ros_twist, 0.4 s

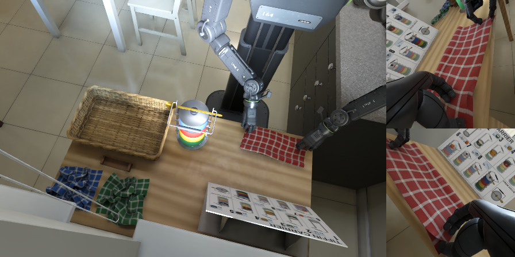R 287 11 13, 6 1 -100, 98 21 6, 18, tips 13 23 104, 20 54 105, 6 53 105, -8 34 55, -18 33 50. L 314 258 13, -1 1 -100, -73 68 1, 34, tips 12 -16 104, 20 -63 105, 5 -62 105, -8 -34 55, -18 -33 50. Base. Camera 842 -171 1069, -42 -5 -91, -22 97 4

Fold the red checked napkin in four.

right_twist: {linear: {x: -0.003, y: 0.000, z: 0.001}, angular: {x: 0.00, y: 0.00, z: 0.00}}
right_gripper: {position: 0.021}
right_thumb: {thumb_x: 0.000, thumb_y: 0.000, thumb_z: -0.001}
right_index: {index_x: 0.000, index_y: 0.000, index_z: 0.000}
right_middle: {middle_x: 0.000, middle_y: 0.004, middle_z: 0.000}
right_ring: {ring_x: 0.000, ring_y: 0.000, ring_z: 0.000}
right_little: {little_x: 0.000, little_y: 0.000, little_z: 0.000}
left_twist: {linear: {x: -0.003, y: 0.002, z: 0.000}, angular: {x: 0.00, y: 0.00, z: 0.00}}
left_gripper: {position: 0.017}
left_thumb: {thumb_x: 0.004, thumb_y: -0.042, thumb_z: -0.008}
left_index: {index_x: 0.000, index_y: 0.018, index_z: -0.001}
left_middle: {middle_x: 0.000, middle_y: 0.018, middle_z: -0.004}
left_ring: {ring_x: 0.000, ring_y: 0.000, ring_z: -0.007}
left_little: {little_x: -0.002, little_y: 0.000, little_z: -0.003}
cmd_vel: {linear: {x: 0.000, y: 0.000}, angular: {z: 0.000}}
